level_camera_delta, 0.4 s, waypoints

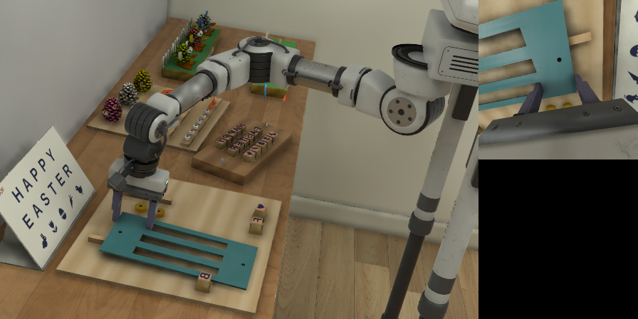R -113 826 1209, -6 100 1, -98 -6 18, 60. Base. Camera 1661, 6 48 88, 99 -13 0

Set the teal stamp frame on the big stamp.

R500483500500500500490 B500500500
